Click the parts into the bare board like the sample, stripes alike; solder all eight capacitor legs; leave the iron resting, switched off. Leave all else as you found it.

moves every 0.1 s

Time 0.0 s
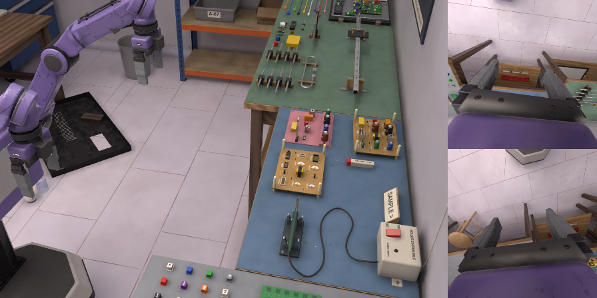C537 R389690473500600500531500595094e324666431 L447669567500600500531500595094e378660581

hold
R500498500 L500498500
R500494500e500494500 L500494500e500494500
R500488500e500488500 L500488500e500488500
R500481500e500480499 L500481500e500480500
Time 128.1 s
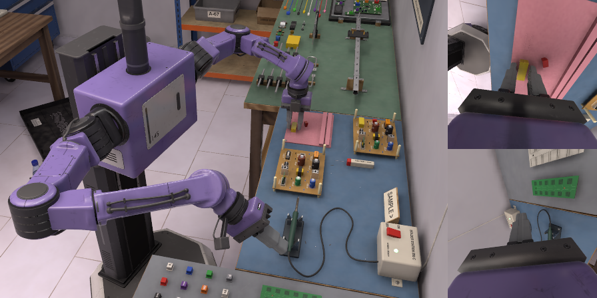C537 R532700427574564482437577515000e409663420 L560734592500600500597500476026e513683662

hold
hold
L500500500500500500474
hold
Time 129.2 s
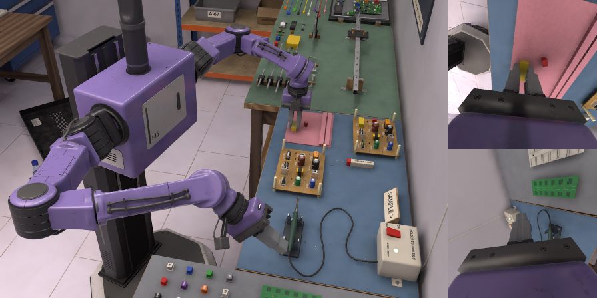C537 R532700427574564482437577515000e409663420 L560732592500600500597500476016e513683662

L499472497
L497468490
L496468479
L492473464
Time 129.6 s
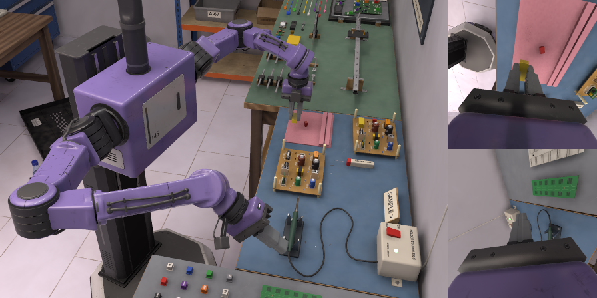C537 R532700427574564482437577515000e409663420 L559722588500600500597500476016e516678660

L489481450
L486490440
L485497435
L484503436
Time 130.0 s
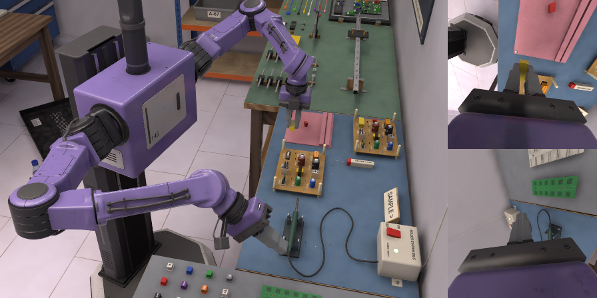C537 R532700427574564482437576515000e409663420 L555718568500600501597500476016e527655649

L486508441
L489511454
L492513467
L496514482
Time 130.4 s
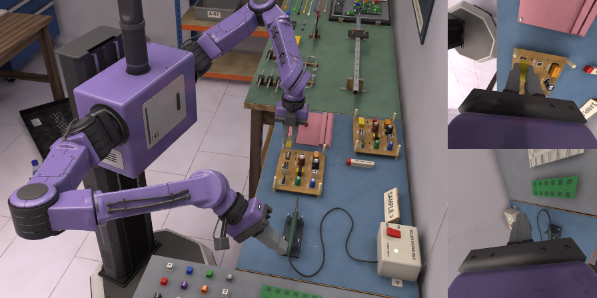C537 R532700427574564482437576515000e409663420 L551722553500600501597500476016e534644633

L498515492e507505492
L500515498
L500513500
L500510500
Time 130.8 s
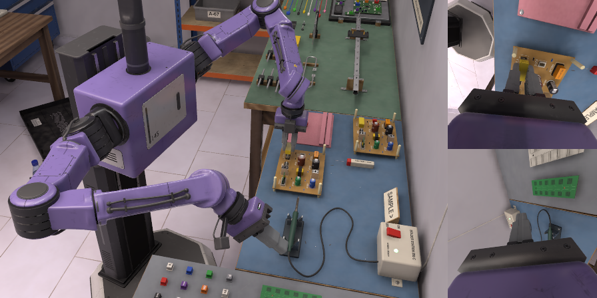C537 R533700427574564482437577515000e409663420 L551727551500600500597500476016e536646630

L500507500
hold
hold
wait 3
L500501500
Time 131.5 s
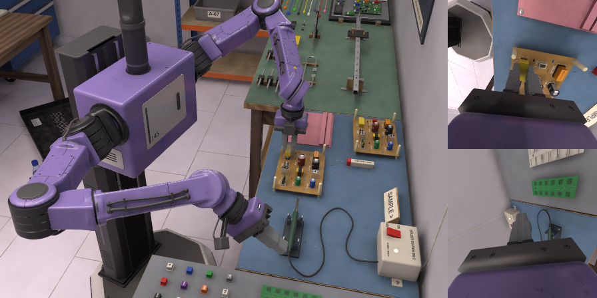C537 R532700427574564482437577515000e409663420 L551728551500600500597500476016e537646630

L500502500
L500503500
L500505500
L500506500
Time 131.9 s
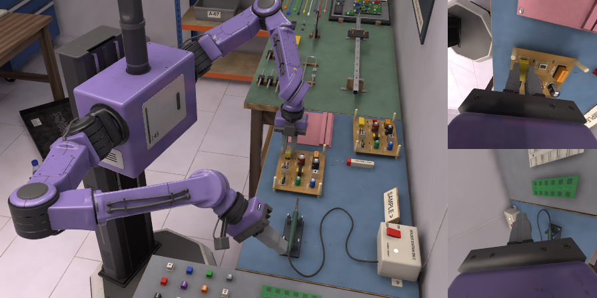C537 R532700427574564482437577515000e409663420 L551729551500600500597500476016e537646630

L500508500
L500509500
L500510500
L500510500
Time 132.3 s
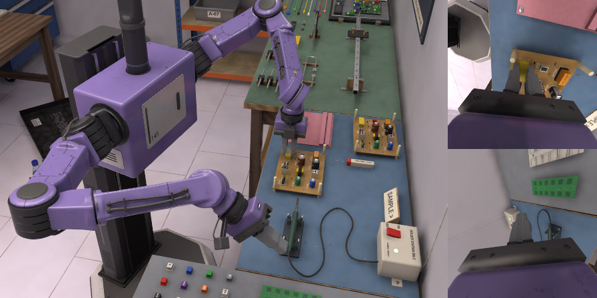C537 R532700427574564482438577515000e409662420 L551732551500600500597500476016e538647629

L500512500
L500513500
L500515501
hold
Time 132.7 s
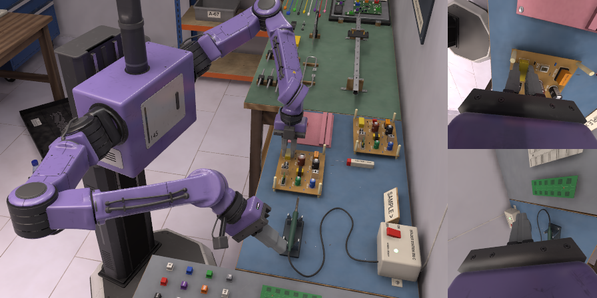C537 R532700427575564482438577515000e409662420 L551732551501600500597499476016e538647629

L500513501
L500510501
L500506500
hold
hold
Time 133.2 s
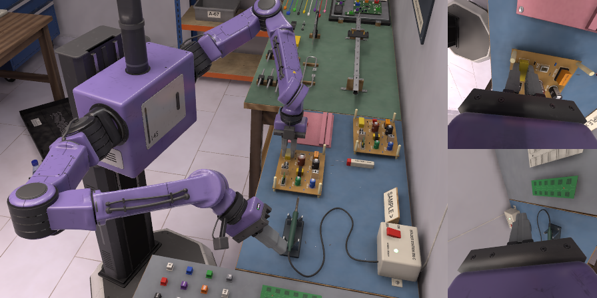C537 R532700427574564482438577515000e409663420 L551732551501600500597499476016e538647629

hold
hold
L500503500
L500501500501500501510
L500501500501500501507
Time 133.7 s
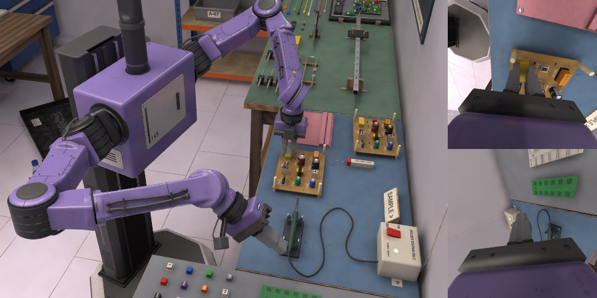C537 R532700427574564482438577515000e409663420 L551732551500600500597500476016e538647629

hold
hold
L499498500
L500495500
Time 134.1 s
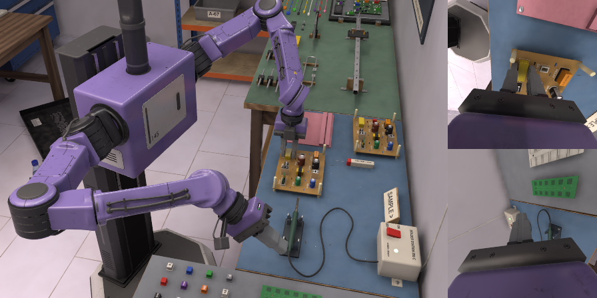C537 R532700427574564482438577515000e409663420 L550732551500600501597500476023e538647628

L500491500e498500504
L501482501e496498506
L501474502500501500500e494496509
L503469508500505500500
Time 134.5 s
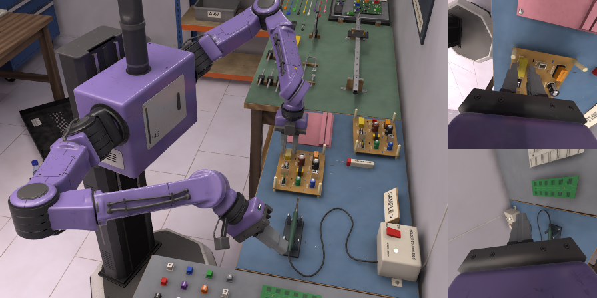C537 R533700427574564482437577515000e409663420 L551727552500600500597500476023e537646630

L507469516500511500500
L513475529500520500500
L518481540500529500500
L522488550500535500500
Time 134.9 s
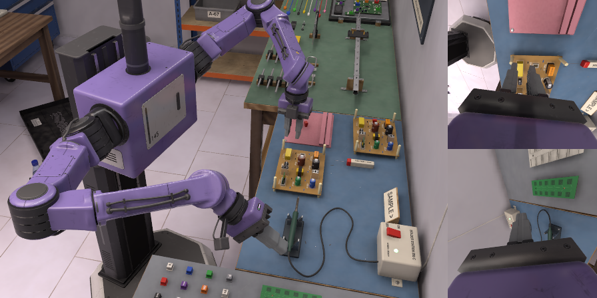C537 R532700427574564482438577515000e409663420 L555717560500600500590500457023e532648640

L525493554500539500500
L526498557501540500500
L526503557501541500500
L525507555501539500500
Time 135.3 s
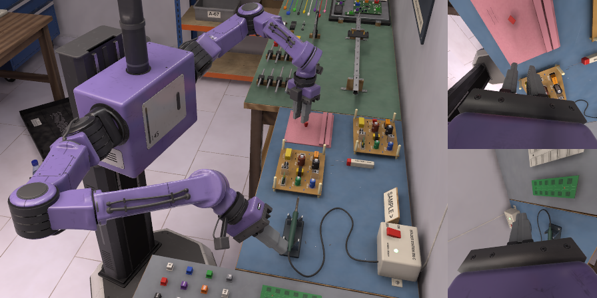C537 R532700427574564482438577515000e409663420 L563715579500600499561500421023e524662653

L524511552501537500500
L520517543501530500500
L515522533501523499500
L508526519501514499500
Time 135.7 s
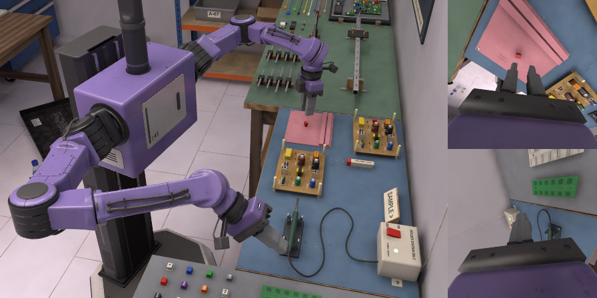C537 R532700427574564482437577515000e409663420 L571720594500600499527500404023e518673659

L504527509
L501522503
L500515501
L500508500500500500500
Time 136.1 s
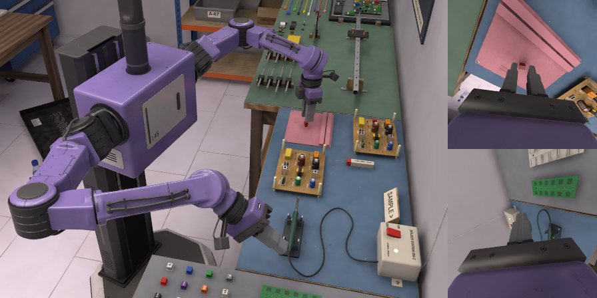C537 R532700427574564482437577515000e409663420 L572728596500600500521500402023e517676660

hold
hold
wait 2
L499502500
L499504500
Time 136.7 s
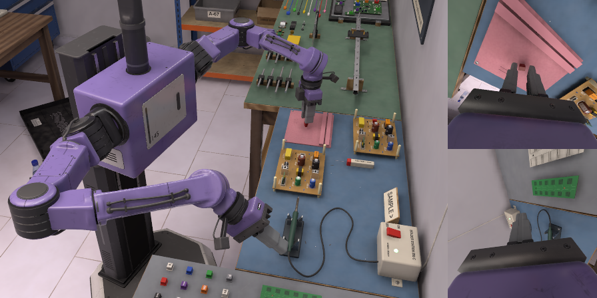C537 R532700427574564482437577515000e409663420 L572729596500600500521500402023e517676660

L499508500
L499510500
L499510500
L499508500
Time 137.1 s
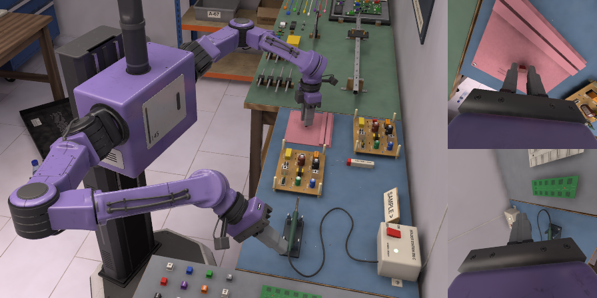C537 R532700427574564482437577515000e409663420 L571732596500600500521500402023e516677660

hold
hold
hold
L500500500500500500477
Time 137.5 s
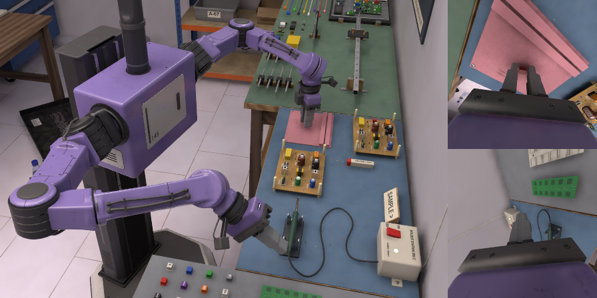C537 R532700427574564482437577515000e409663420 L571733596500600500521500402023e516677660

hold
hold
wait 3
L500496500
L500491499500499500500
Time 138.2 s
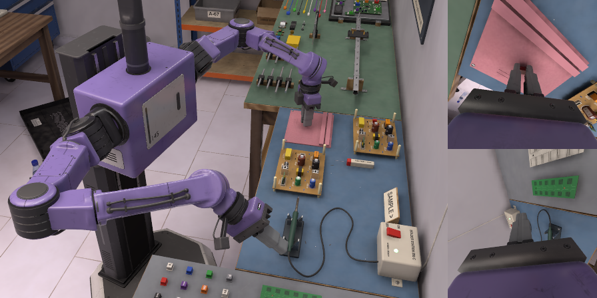C537 R532700427574564482437577515000e409663420 L571733596500600500521500402013e516677660

L498485493500495500500
L497481485500490500500
L494480472500481500500
L492481460500472500500
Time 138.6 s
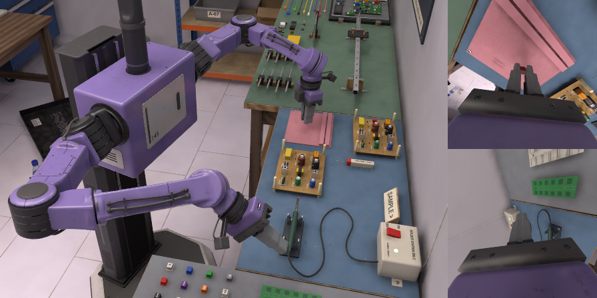C537 R532700427574564482437577515000e409663420 L570727590500600500535500406013e519673659

L490486449500464500500
L489492443499460500500e530457465
L488498440499457500500e530458458
L487502440499457500500e528462454
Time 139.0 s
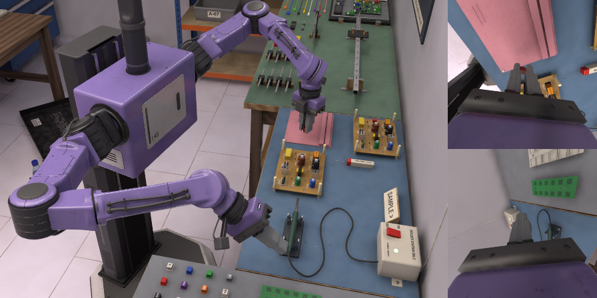C537 R532700427574564482437577515000e409663420 L566724571500600501574500433013e529657647

L488504442499459500500e524465453
L489506447499463500500
L492507458499470500500
L494506470499479500500
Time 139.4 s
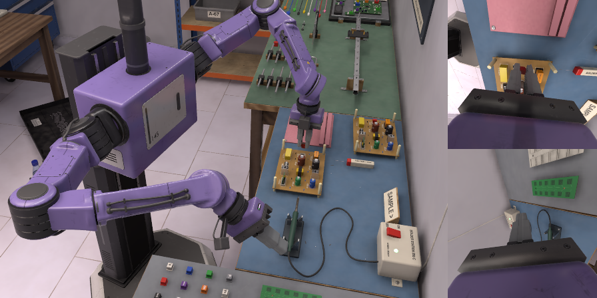C537 R532700427574564482437576515000e409663420 L562726554500600501595500470013e536646631

L497506484499488500500
L499504494
L500504499
L500503500
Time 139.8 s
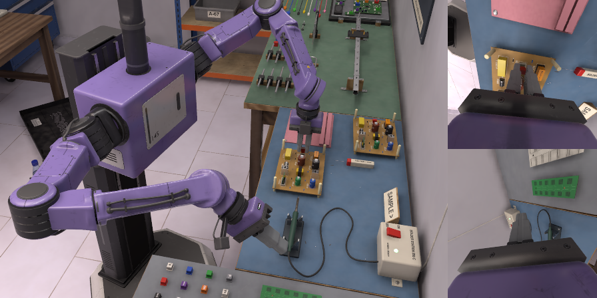C537 R532700427574564482437577515000e409663420 L562727551500600500597500476013e538645626

L500503500
hold
hold
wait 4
L500501500
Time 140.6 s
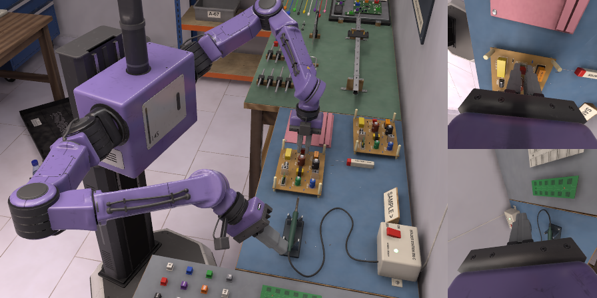C537 R532700427574564482437577515000e409663420 L562728551500600500597500476013e538645626

L500502501
L500504501
L500506501
L500508500
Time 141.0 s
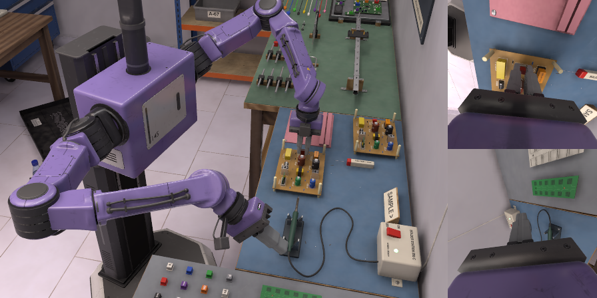C537 R532700427574564482437577515000e409663420 L562730551500600500597500476013e538645626

L500509500
L500510500
L500512500
L500514500
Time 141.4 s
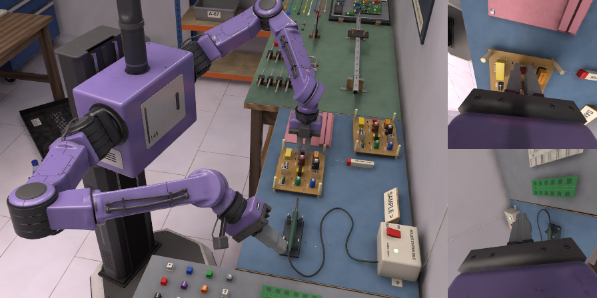C537 R532700427575564482438577515000e409663420 L562731551501600500597499476013e538646626

L500515500
hold
L500513501
L500510501
L500506501
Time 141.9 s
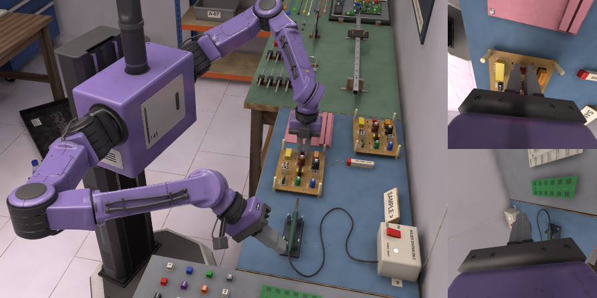C537 R532700427575564482438577515000e409663420 L562731551501600500597499476013e538646626

L500505501
hold
hold
L500503500
L500501500500500501510e501503502
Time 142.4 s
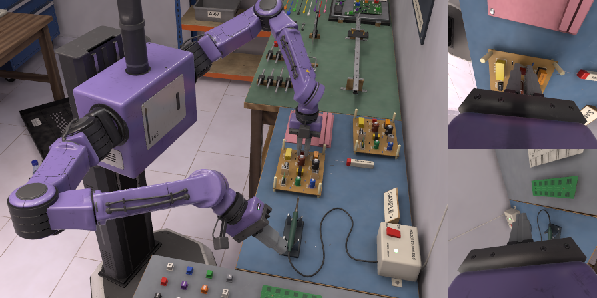C537 R532700427574564482438577515000e409663420 L562731551501600500597499476013e538646626

L500501500500500500507
L500499500
L499495501
R499500501 L499490500
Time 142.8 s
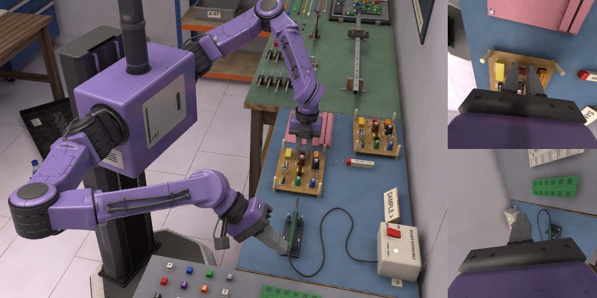C537 R532700427574564482437577515000e409663420 L562731551501600500597499476020e538646626

R500501506500500499500 L499483499500503500500
R500502513499500498500 L499479496500509501500
R499504528499500497500 L496478493500520500500
R498506542499500496500 L494481489500531500500
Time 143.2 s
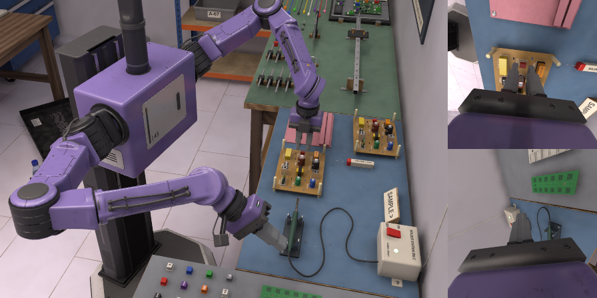C537 R532701431576563481439578515000e410663420 L561724550500600500594500467020e537644627

R498508556499500494500 L491487485500543500500e504504494
R498509564498500493500 L490492482500551500493e507508491
R498509569498500492500 L489496481500555500500e509510489
R497509570498500492500 L489497480500556500500e509509488
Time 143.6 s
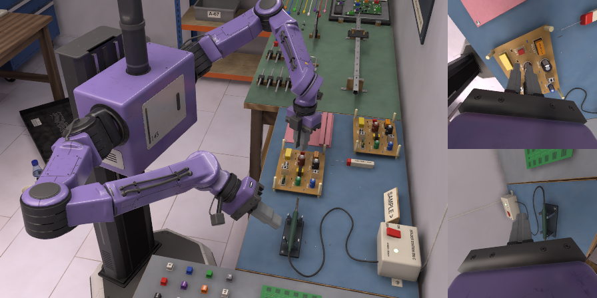C537 R532704452580557480445582513000e416662420 L558721545500600500562500422013e539646624

R497509570498499492500 L488497480500557500500
R497510570498499492500 L488497480500557500500
R498509570498499492500e564505515 L488498480500557500500
R498509570498500492500e568519518 L489499480500557500500
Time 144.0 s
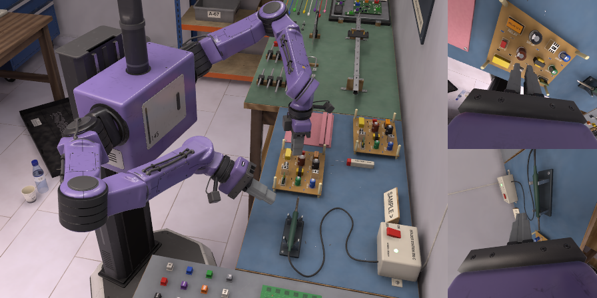C537 R531707476585548479453588511000e435660423 L554719538500600500498500400013e542648619

R500510569499500492500e569532524 L489501480500557500500
R502511568499500491500e569536532 L489502480500557500500
R505513566498500491500e566538542 L488503480500557501500e506508490
R507514565498500491500e562531550 L488503481500557501500e508516484
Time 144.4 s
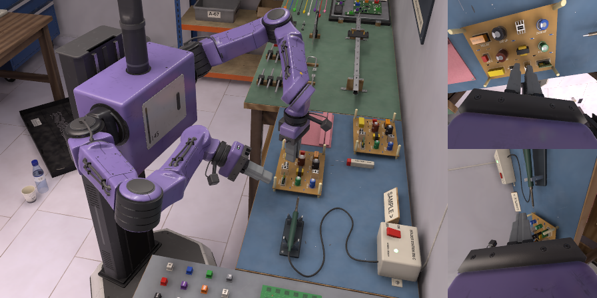C537 R532711500589539478462592509000e459672433 L550720531500600500435501424013e545651613

R509515564498500491500e555530554 L488503481500557501500
R511515562498500491500e548522557 L488503480499556500500
R513515556498500492500 L489504481499554500500
R514514548498500493500 L490504482499550500500
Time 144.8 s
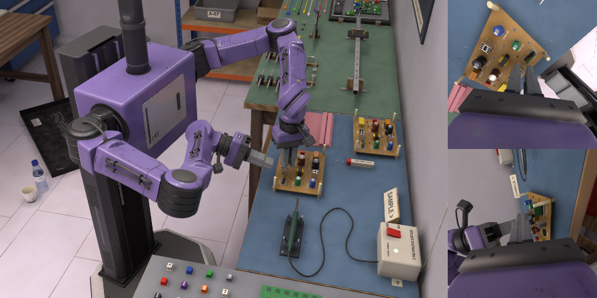C537 R536716521593529477472596507000e477680453 L546721524500600500402500481013e547657607

R517512533499499495500 L492505486500540500500
R520511519499499497500 L494506490500529500500
R522510506 L496506494500517500500
R521509499 L498505497
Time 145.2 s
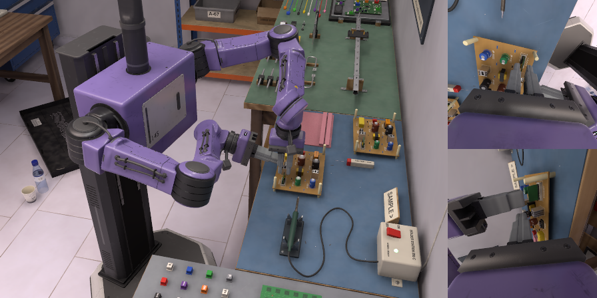C537 R542720530594524477476597505000e482684463 L543723520500600500402500522013e548660603

R516506497
R511503497
R505502498 L500500500
hold
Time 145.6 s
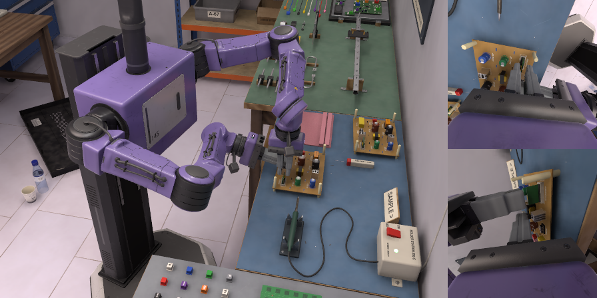C537 R547722530594524477476597505000e481687462 L543724520500600500403500524013e548661603

hold
hold
R501502500 L500502500
R502505499 L500504500
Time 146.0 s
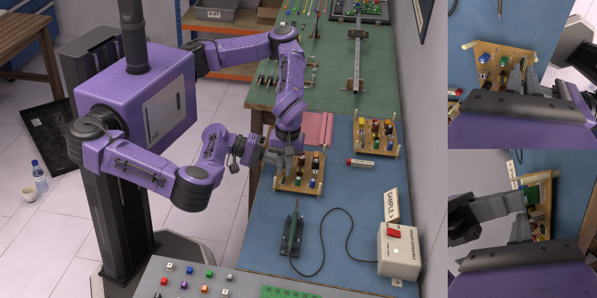C537 R547722529594524477476597505000e481687462 L543724520500600500403500523013e548661603

R503508499 L500508500
R502509499e497512499 L500510500
R501508500e495516498 L500509500
R501506500e495516498 L500506500
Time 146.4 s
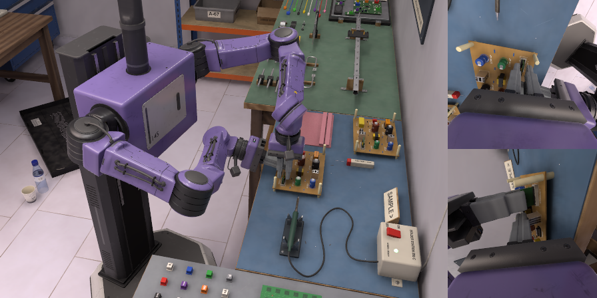C537 R548725529594524477477597505000e480690462 L543727520500600500403500523013e548662603

R500505500 L500503500
hold
hold
L501501500500500500487
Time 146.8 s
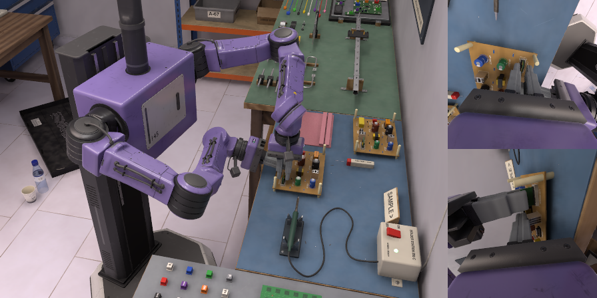C537 R548725529595523477478597505000e480692462 L543728520500600500403500523008e548663603

hold
hold
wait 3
R501506500 L500498500
R501507500 L500496500
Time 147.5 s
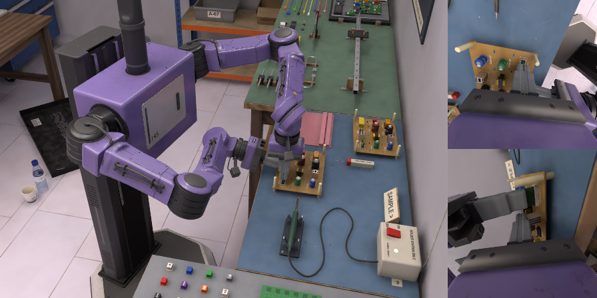C537 R548725529595523477478597505000e480692462 L543728520500600500403500523001e548663603

R501508500 L500494500
R501509499 L501494500
L501493500
L502493500
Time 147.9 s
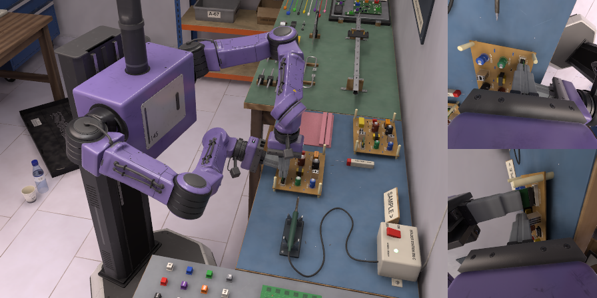C537 R547725529595522477479598505000e480693462 L543725520500600500403500523001e548661603

L502494500
L502496500
R501507500 L502498499
R500504500501500503500
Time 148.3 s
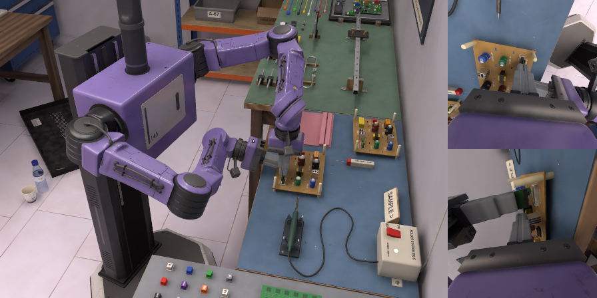C537 R547725529595522477479598505000e480693462 L543723520500600500403500523001e548660603

R500503500
hold
hold
hold
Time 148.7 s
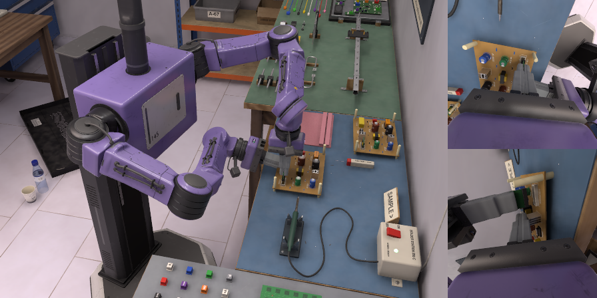C537 R548725529595523477478597506000e480693462 L543723519500600500403500523001e548660603

R500501500 L500499500
R498499500
R492496502 L500497500500498500500e500501500
R484493504500500500500 L500496500500495500500e500500500
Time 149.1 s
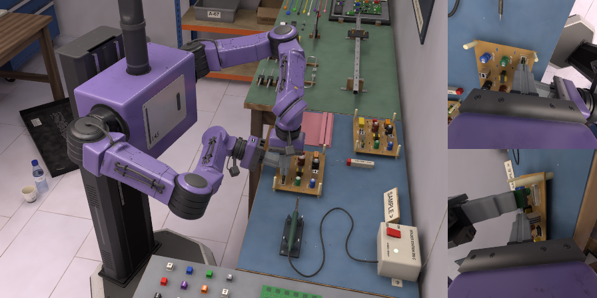C537 R546724529594524477477597506000e480692461 L543723519500600500403500522001e548660603

R476493509499500498500 L500496500500484500500e500498501
R472498513499500497500 L500497501500472500500
R478504518499500495500 L500498501500458500500
R488510520499500494513 L500498500500449500500
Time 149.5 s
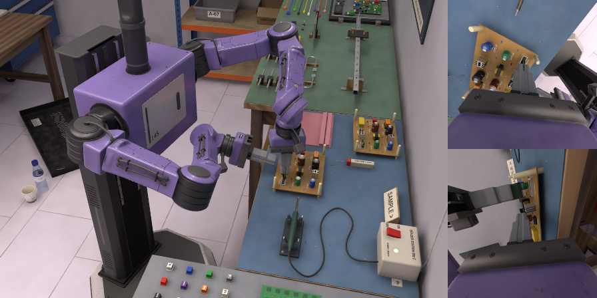C537 R538724534595520477481598505000e482689465 L543722520500600500401500487001e548658603

R496515517499500495500 L500498500500444500500
R500518512499500497500 L500498500500443500500e495482498
R501516506 L500498500500443500500
R501512502 L499498500500443500500
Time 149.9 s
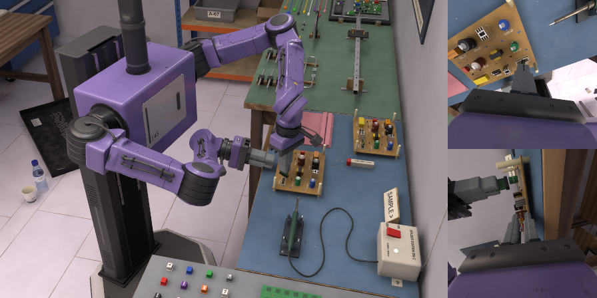C537 R538729538596516477485599504013e484692472 L543721520500600500431500427001e546651602

L500498500500442500500e494483497
L500499500500442500500
L500500500500442500500
L500501500500442500500
